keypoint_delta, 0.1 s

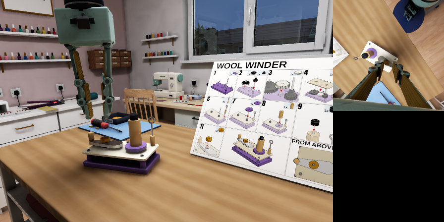R -188 112 557, 1 100 1, -100 1 -9, 33. Base. Camera 270, -1 22 98, 100 4 0

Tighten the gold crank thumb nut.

R496442485499500497499500497 B500500500
